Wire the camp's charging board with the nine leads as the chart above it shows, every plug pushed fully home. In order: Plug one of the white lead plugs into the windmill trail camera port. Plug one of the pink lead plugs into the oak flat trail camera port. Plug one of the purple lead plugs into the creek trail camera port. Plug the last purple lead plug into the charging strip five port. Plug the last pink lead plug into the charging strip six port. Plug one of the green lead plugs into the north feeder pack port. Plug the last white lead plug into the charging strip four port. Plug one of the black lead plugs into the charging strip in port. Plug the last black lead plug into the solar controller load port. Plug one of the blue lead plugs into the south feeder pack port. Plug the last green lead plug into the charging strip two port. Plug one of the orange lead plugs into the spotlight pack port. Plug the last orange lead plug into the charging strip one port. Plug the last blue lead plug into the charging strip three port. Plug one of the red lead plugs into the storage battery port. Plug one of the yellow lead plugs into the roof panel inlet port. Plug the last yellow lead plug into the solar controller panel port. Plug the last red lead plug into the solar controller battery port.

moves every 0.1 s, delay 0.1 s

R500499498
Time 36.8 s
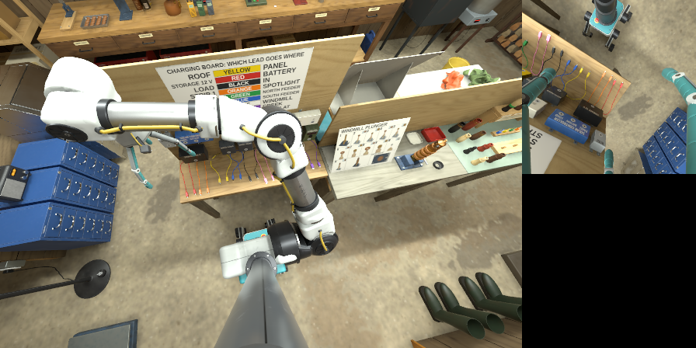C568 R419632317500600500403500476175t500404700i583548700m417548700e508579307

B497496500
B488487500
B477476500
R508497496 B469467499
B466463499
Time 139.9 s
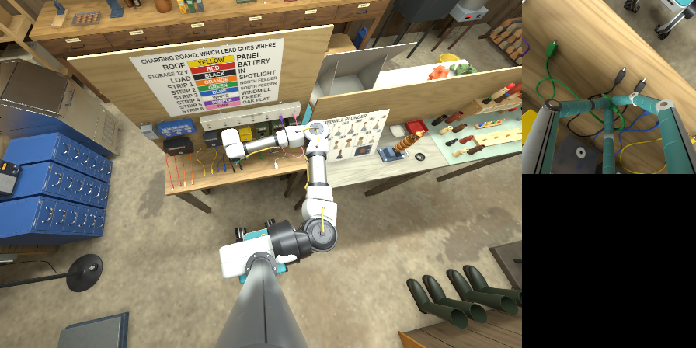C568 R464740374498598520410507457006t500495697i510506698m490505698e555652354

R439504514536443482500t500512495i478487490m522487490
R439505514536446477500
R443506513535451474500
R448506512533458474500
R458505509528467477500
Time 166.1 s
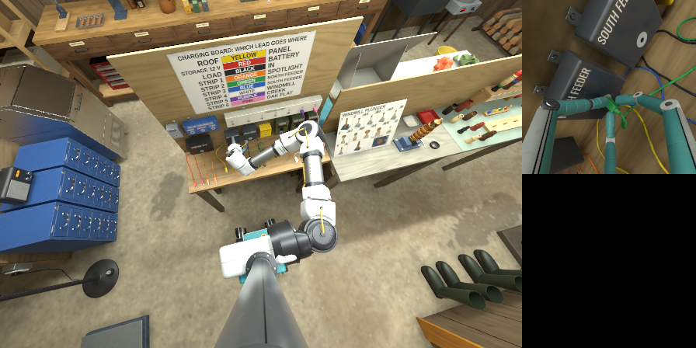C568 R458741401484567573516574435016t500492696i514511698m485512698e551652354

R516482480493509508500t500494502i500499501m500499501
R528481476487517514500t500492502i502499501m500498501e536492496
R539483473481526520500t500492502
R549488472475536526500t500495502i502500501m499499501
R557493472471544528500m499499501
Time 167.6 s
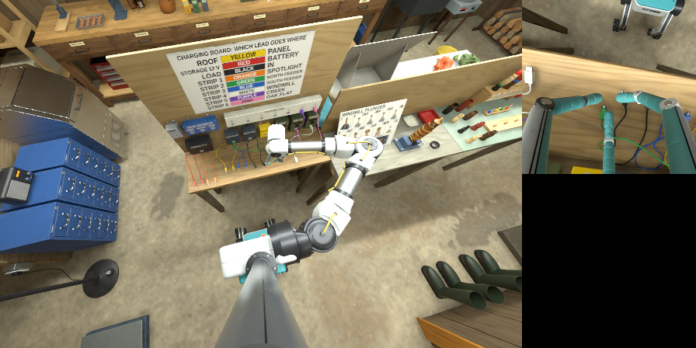C568 R519739369498600502402498519025t500481700i517510700m484509700e603652335

R571513495478561487500e520500483
R572516504479558484500
R569517514482552482500
R564518522485545482500
R552516528489536483500
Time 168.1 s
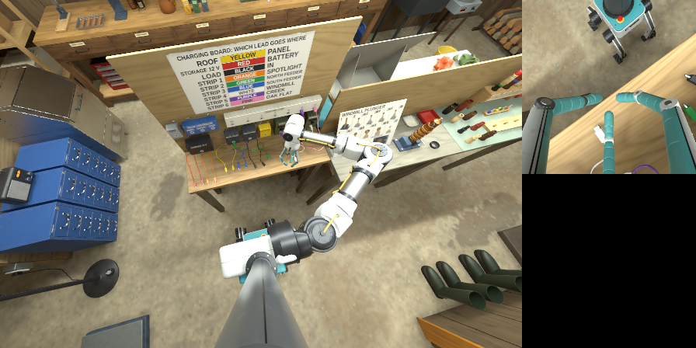C568 R547745367505595471447527580025t500481700i517510700m484509700e611653329

R539513531492527486500
R524509533495518490500
R512507533498510493500e475503519
R502505531499505496500
R497503527
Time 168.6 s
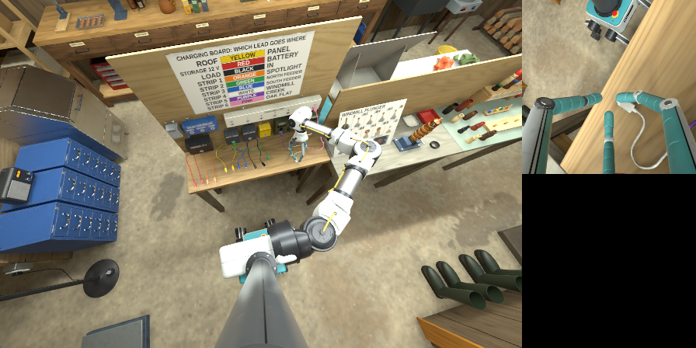C568 R560750379508591459480542589025t500481700i517510700m484509700e604656334

R495501520
R496500514
hold
R498499503
hold
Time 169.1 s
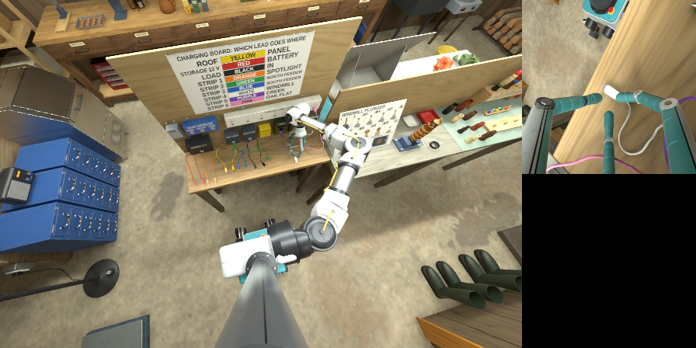C568 R560751387508591458481542589025t500481700i517510700m484509700e596657339

R499499499501500500500
hold
hold
R496507492498497499500
R493516486495494498500
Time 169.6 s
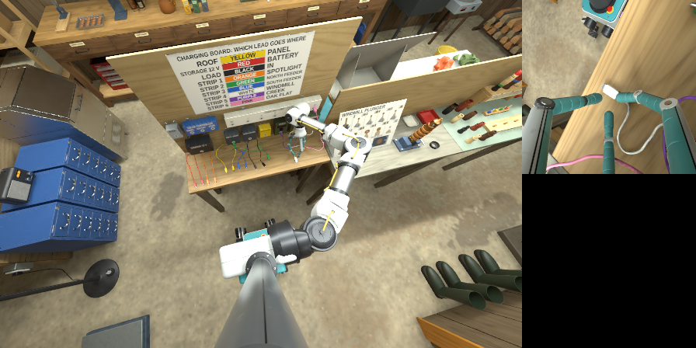C568 R559752387509591459481542589025t500481700i517510700m484509700e596657339

R492521486495494498500
R495519491497496499500
R498513495
R499508497t500503500i497499500m503498500
Rt500503499i496498499m504498499
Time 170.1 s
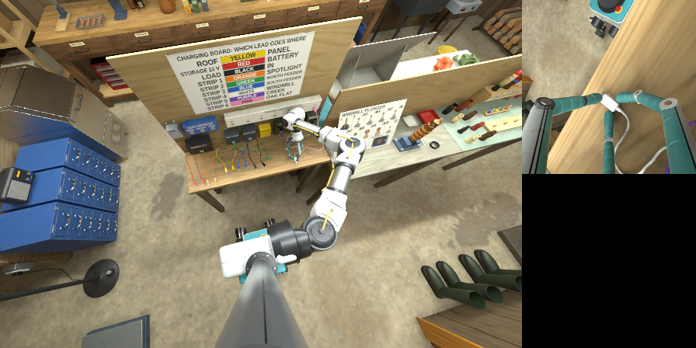C568 R558759383512589455477546586024t500482700i516509700m484509700e593661341

Rt500509497i488493496m512493496
Rt500516494i480489492m520489492
R500499498500499500500t500518494i477487490m524487490
R500500494499494500500t500515495i477489490m523489490
R500501490497487499500t500510497i478491491m522491491
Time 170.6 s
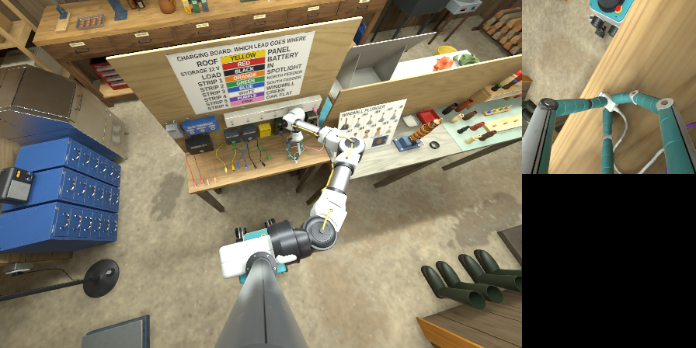C568 R558759383513589455476546585010t500491696i512505698m488504698e593661341

R500502483496478498500t500506499i482493493m519494493e495499503
R500502477494471497500t500503500i484495494m516495494
R500502476494470497500t500501500i485496495m515497495
R501502478495474497500t500500501i487498496m513498496
R500501485497483498500t500498501i489500497m511500497
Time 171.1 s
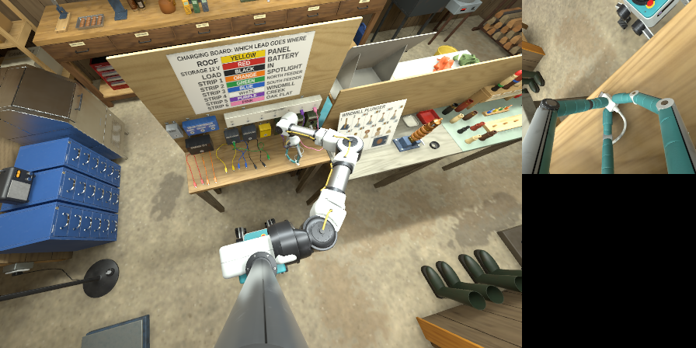C568 R559759377529585457453552571010t500492696i513505698m488504699e592661342

Ri492500498m508500498
R500500495t500500499i497500499m503500499
Ri500499500m500499500
Rt500500499i501500500m499500500
Rt500498500i501500499
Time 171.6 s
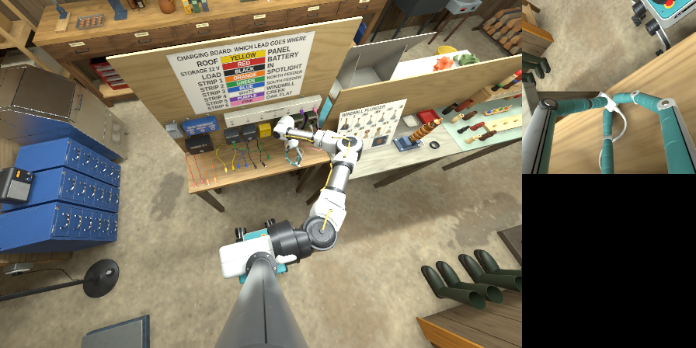C568 R560759374535584458446554564013t500491696i514506699m486505699e592661342

hold
R499498499500501499500
R499499501496505497500
R498500503493508495500
R498500503493508495500
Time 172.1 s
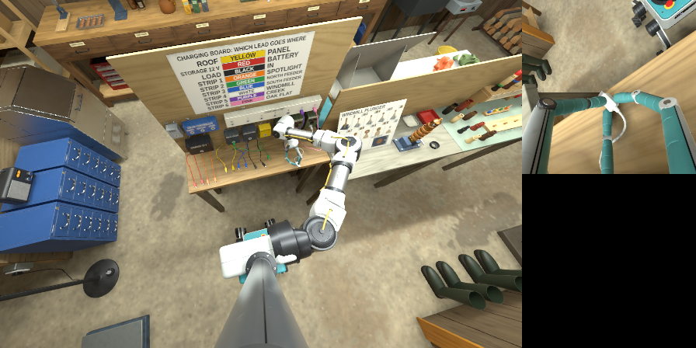C568 R560759375535583456448556565015t500489696i515506698m486505699e591661343

hold
hold
hold
hold
hold
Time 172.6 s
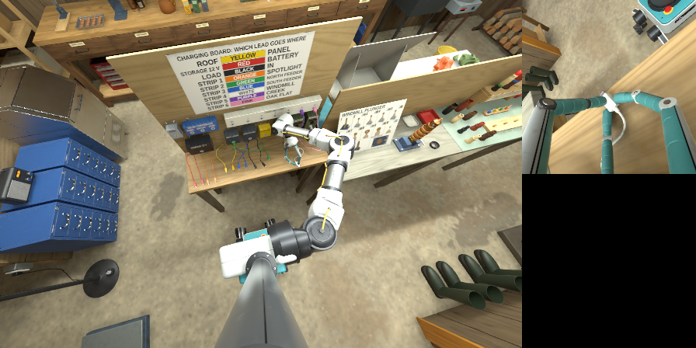C568 R560759375535579450454561564015t500489696i515506698m486505699e586663345

R500498499502505501500
R501498498503509502500t500495503i500502501m501502500
R501498498503509502500i499502501m504501500
Rt500502500i491497498m511496496
Rt500512495i482491493m519490492
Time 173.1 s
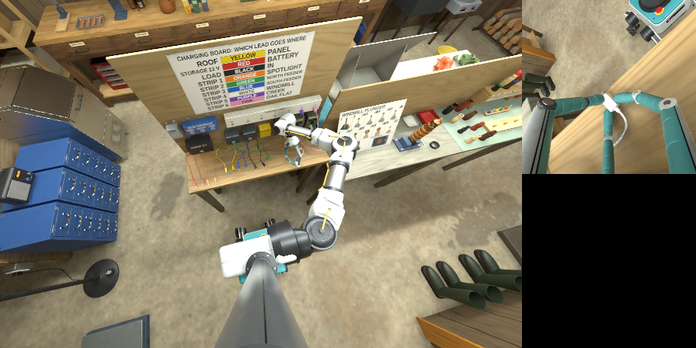C568 R560759375530581449458559569018t500485699i515507699m487506699e588663344

Rt500516494i478488491m523488490
R499497499t500507497i483493493m518493493
R500495499t500506499i480494493m521493492
R500492499t500507498i478493491m523492490
R499489499i477493491
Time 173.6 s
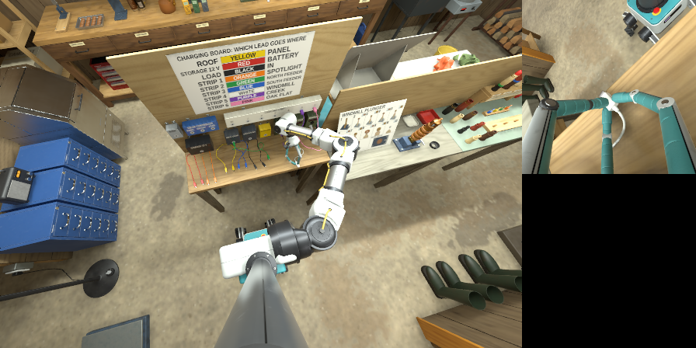C568 R560758375529581449459559570009t500493696i514504698m489503698e589662343

R499489498m524492490
R499490498i476493491
R499491498
R499492499t500506498i476494491
Rm525493490
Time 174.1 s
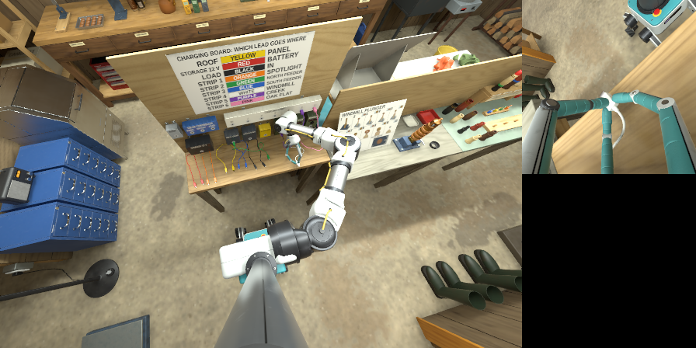C568 R559755375529581449459559570008t500493696i513504698m489503698e590661343

R500496499
hold
Rt500505498i476494490
Ri475494490
Rm526494489
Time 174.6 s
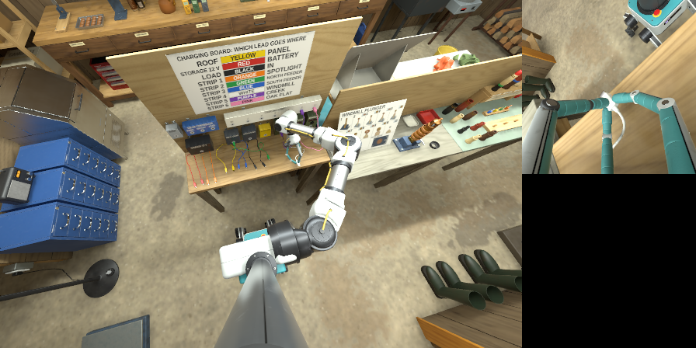C568 R560754375529581449459559570008t500494695i513505698m489503698e590660343

hold
Ri475494490
R499497498t500504499m527494489e500498500
R500493494502497502500e507492497
R501486488503493504500m527495489e519488490
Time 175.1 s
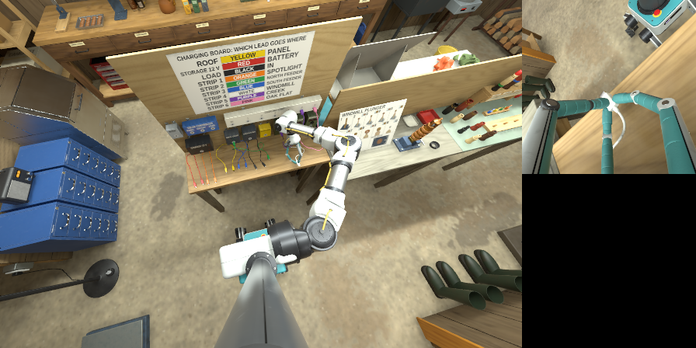C568 R560754375529581449459559570008t500494695i513505698m489503698e590660343

R504473480506486509500
R505460471509479513500t500503499i474495490
R506445468512469517500i475495490
R505435468514459519500m526495489
R502428476516451518500m526496489
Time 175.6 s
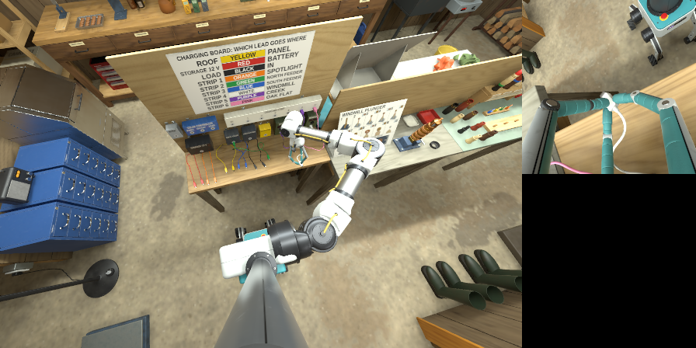C568 R562741367527590467433543561008t500494695i513506698m489503698e605653333

R499426486517445516500t500502500i474495490m527495489
R496427500517440511500e534485457
R493430512517438507500m527496489e527489464
R490435523518437501500i475495490e518490473
R488441532518436497500
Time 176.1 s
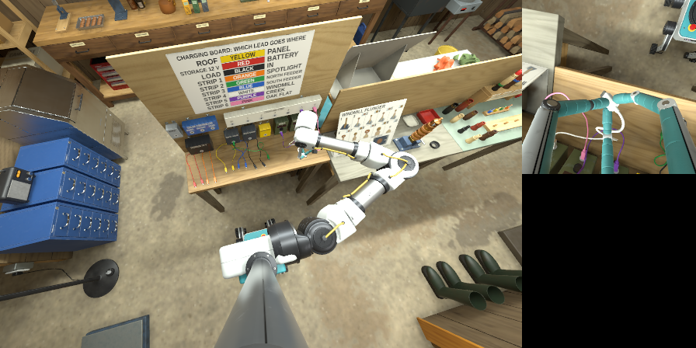C568 R560711371518598513402519491008t500494696i513506698m489503698e624645313

R486450538519437493500t500502499
R484459543521437489500i474495490
R483472548522439486500t500501500m527497489
R481485552523440483500
R480498555524443481500i475495490m528497489
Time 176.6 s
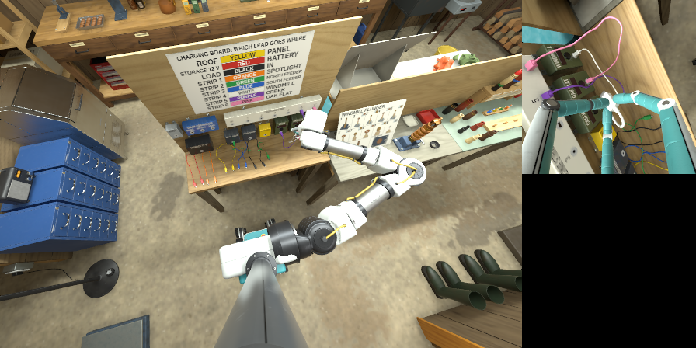C568 R553696389505589546437538432009t500494696i513506698m489503698e627645309

R479509557525446480500
R481515553524452481500t500501500e505514492
R483517545522460482500i474495490e504510495
R487514533518471486500
R490511522513480490500
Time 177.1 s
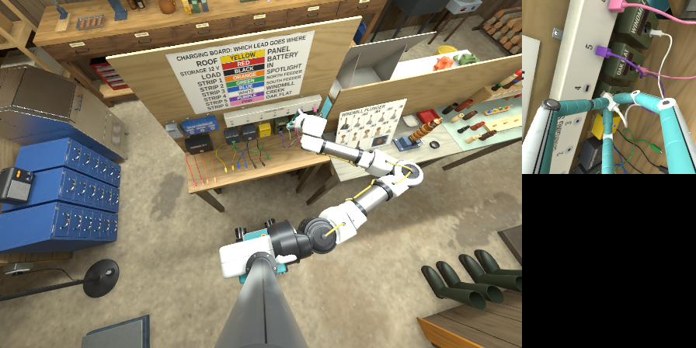C568 R545698412487572568502569428009t500494696i513506698m490504698e628650308

R494507512508489495500t500499500
R496503505i474496490
hold
hold
hold
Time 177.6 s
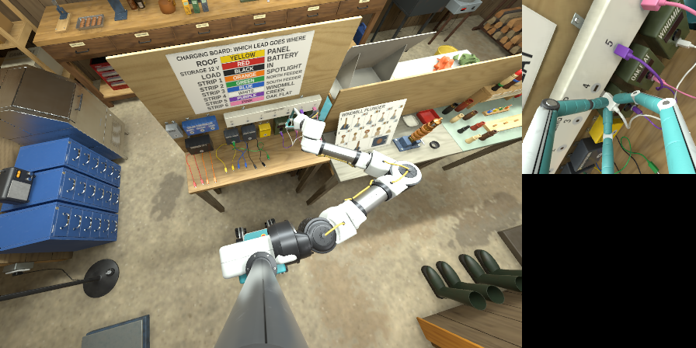C568 R543700417482567572516575435009t500493696i513506698m490504698e627651308

hold
R498497506497498497500
R495496512493497495500
R494495514493497495500
R494497512
R496499507
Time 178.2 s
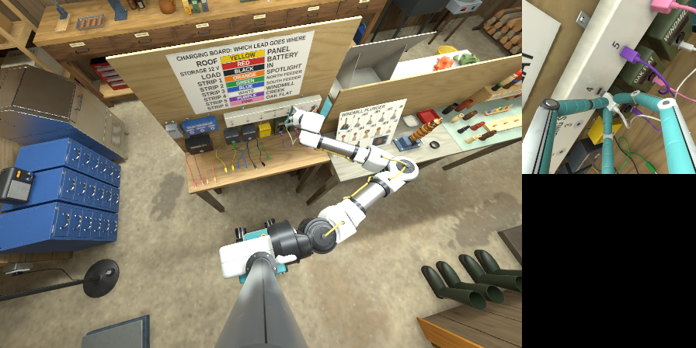C568 R542700420483571568521570432009t500493696i513506698m490504698e625649311

R496500504
R496501503
R496502503i473496490
R497501503
R498499503
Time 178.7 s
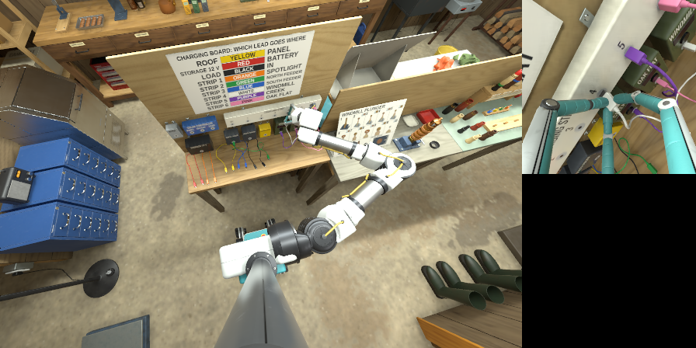C568 R541701422483572567521569431009t500493696i513508698m489504698e623649315

R499498504i474495490
R499498505
R499498505i475493490
R500497506i476491490m529496488
Rt500508496i481485491m523489490
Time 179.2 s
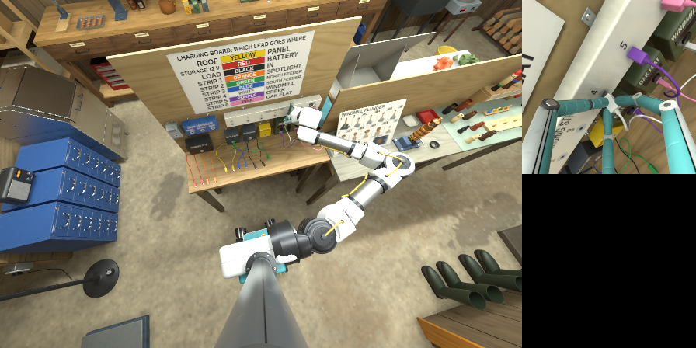C568 R540701424483572567521569431011t500493696i511511698m488505698e622649316

hold
hold
Rt500502500i479489492m524493491
Ri478492492m524494491
hold
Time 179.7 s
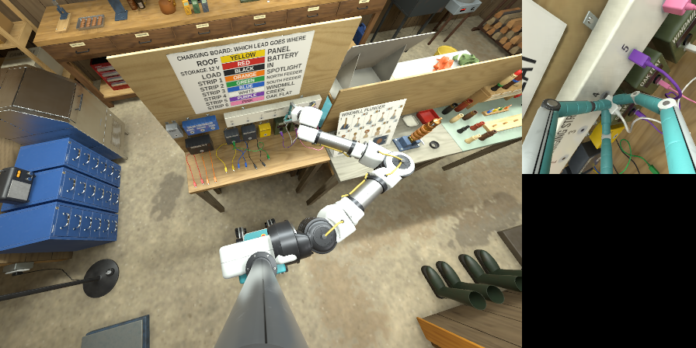C568 R541700424483572567521569431006t500498694i512506697m488502698e622648317

Rm525495491
Ri477492492
Rt500505498i472490488m530492487
R500501502t500506497i471489487m532491486
R501501503t500506498i470489487
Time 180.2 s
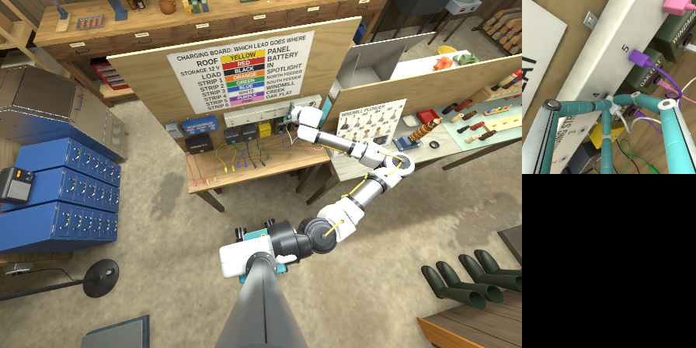C568 R541700425483572567521569431005t500499693i511508697m488502698e622649317

R501501503
R501501504t500504499m533491486
R501501505i470489487
R501501506i469489486m534491485
R500501507t500503499
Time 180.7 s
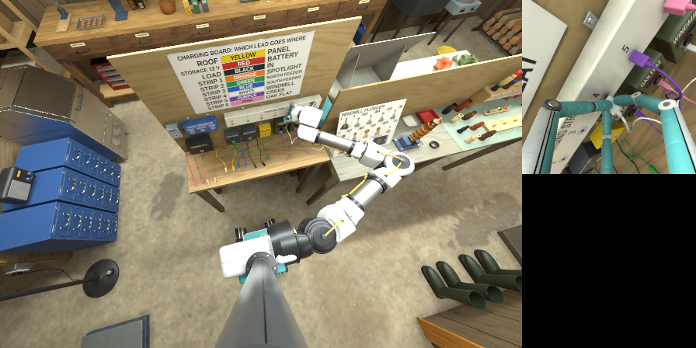C568 R541700425483572567522569431005t500499693i511508697m488503698e622649317

R500501507t500502500m533492486
R500501508i470489487
R500500509t500501500
R500500509i470487486m534492485
R500500509t500500501
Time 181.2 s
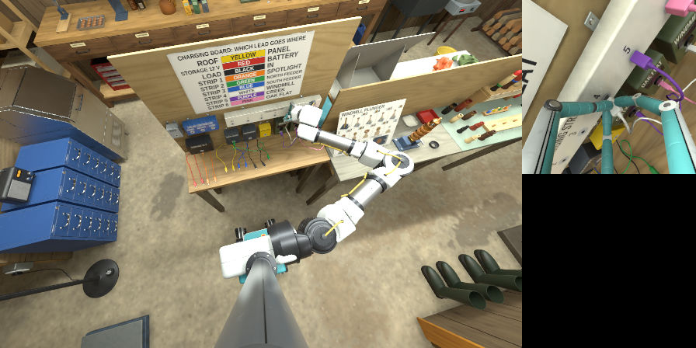C568 R541700426483572567522569431006t500501693i510510697m487504698e622648318

Rt500499501i471487487m535493485
Ri472487488
R500501507m537493485
hold
Rt500499501
Rm537494485
Rt500501500i468484485m540492483
R502500508i468484484m540492482
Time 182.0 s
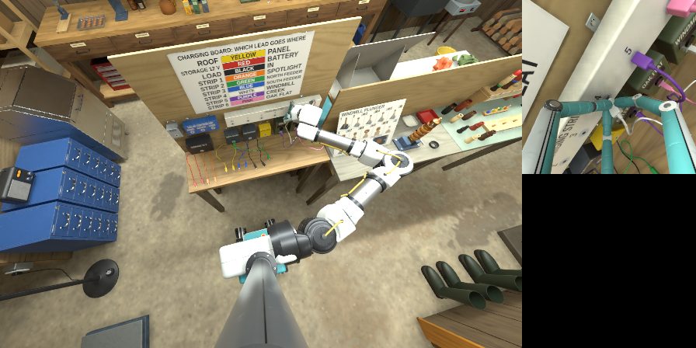C567 R541700427483573567522569431007t500499694i509511697m486504698e622648319

R503500508i469485485m541492482
R503500509i470486486
R502500510t500509495i475480487m534484484
R502500511
hold
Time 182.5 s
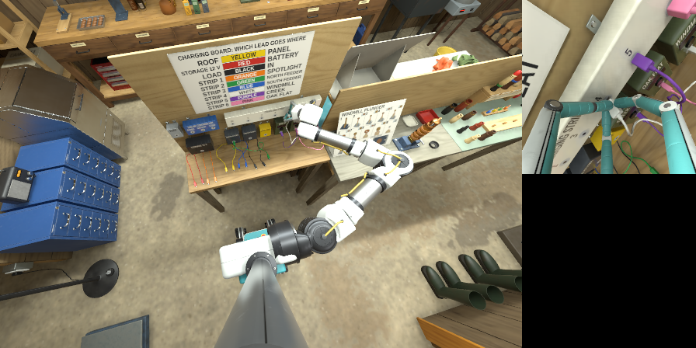C567 R541700428483572567522569431006t500502692i508509696m486502698e622648319

Rt500504498i473484487m535489485
R501501506i474488488m533491486
hold
hold
hold
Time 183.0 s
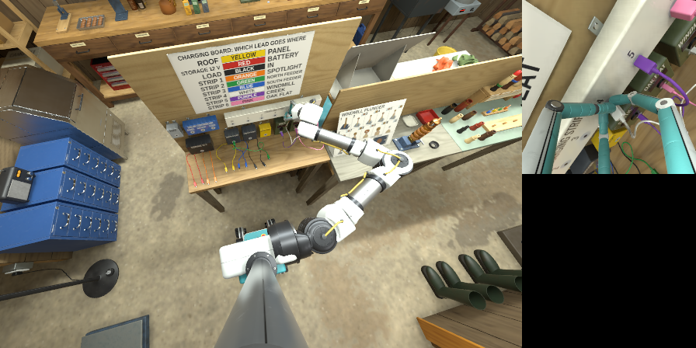C567 R541700428482572567522569431006t500505690i509502695m487497696e622648319

R501500502
R501499499500500500500t500501500i476489489m529489487
R501499498t500494503i484494494m521494492
Rt500483507i498503501m505503500
Rt500476509i508509504m493510503
Rt500478507i510511504m491512503
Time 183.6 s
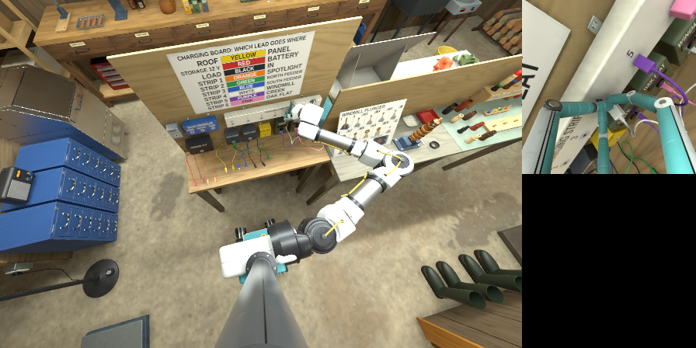C568 R541700427482572567522569431005t500496695i509501696m487497697e622648317

Rt500484505i510508503m491513503
Rt500484504i504503501m498508501
Rt500483504m501503500
Rt500481505
R499497500t500479505m501499500
